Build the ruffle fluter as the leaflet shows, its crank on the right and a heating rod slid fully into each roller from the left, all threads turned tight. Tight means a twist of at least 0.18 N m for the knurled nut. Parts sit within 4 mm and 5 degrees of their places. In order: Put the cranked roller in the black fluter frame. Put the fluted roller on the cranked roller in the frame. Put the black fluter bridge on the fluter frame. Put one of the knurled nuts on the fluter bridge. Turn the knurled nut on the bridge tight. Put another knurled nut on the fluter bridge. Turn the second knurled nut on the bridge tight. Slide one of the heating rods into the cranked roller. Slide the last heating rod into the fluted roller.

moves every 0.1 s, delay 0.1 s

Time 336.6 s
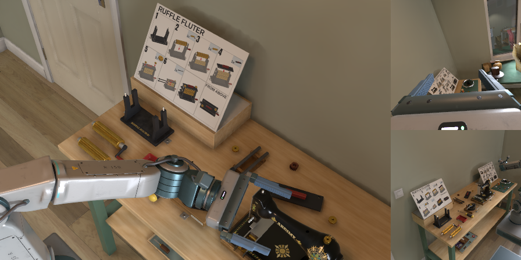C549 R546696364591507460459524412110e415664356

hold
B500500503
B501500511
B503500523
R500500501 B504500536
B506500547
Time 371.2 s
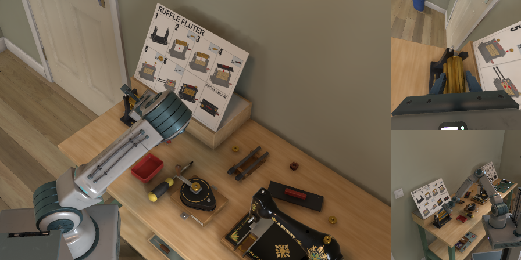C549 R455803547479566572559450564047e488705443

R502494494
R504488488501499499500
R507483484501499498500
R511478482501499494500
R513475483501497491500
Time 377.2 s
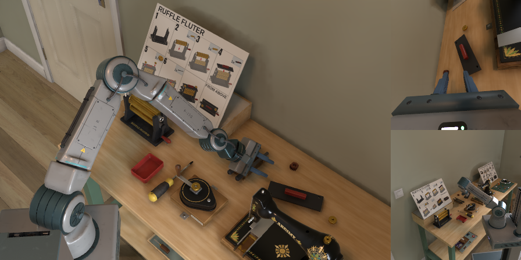C549 R566804475579561498456554428035e452711486

R517507488481496501500
R517507487480496502500
R516507487480496502500
R516507488480496501500
R516507488481497501500
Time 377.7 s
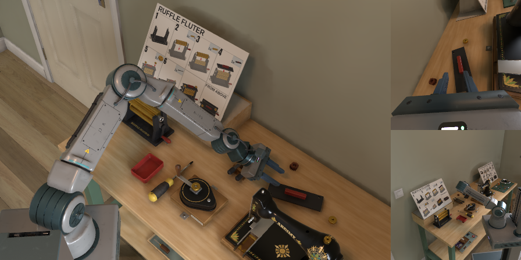C549 R575808468578559482462524411035e456723490

R514506489484497502500
R511504491487498502500
R506502495492499501500
R503502498495499500500
R502501498
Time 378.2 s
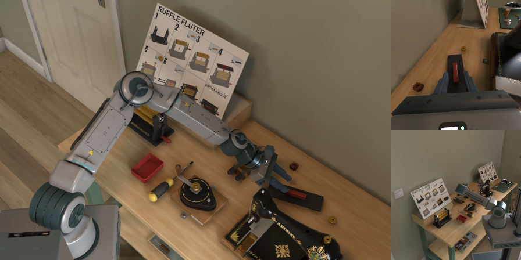C549 R581810464578556471465501406035e460731491

R501500499
hold
hold
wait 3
R506507499500500501500
R512513499
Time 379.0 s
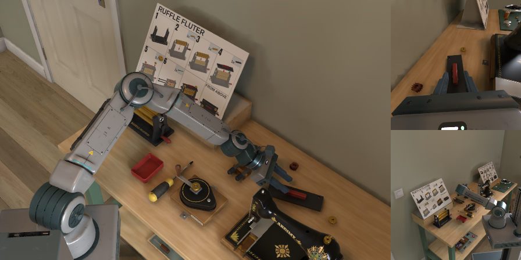C549 R581810464578556471465500406035e460732491

R515516497
R512514497
R509511497501500500500
R507510497
R505506498
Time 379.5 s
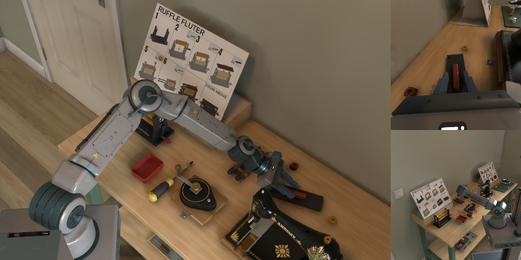C549 R587817463577556471465500406035e467738489

R503504499
hold
hold
hold
R500499500500500500464
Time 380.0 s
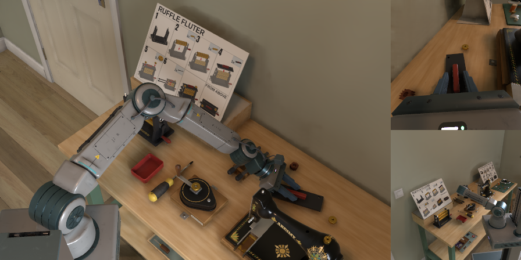C549 R588819462577557471465501406035e468740489

hold
hold
hold
hold
hold
R500497500
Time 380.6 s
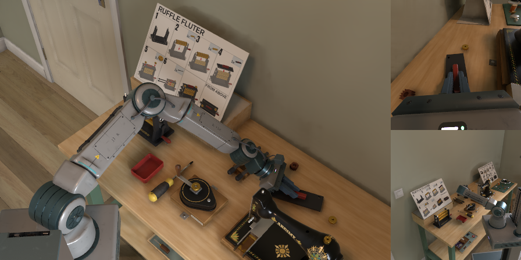C549 R589819462577557471465501406013e468740488

R500492500
R499483500500499500500
R498475501500498500500
R493470504500496501500
R488470508499492502500
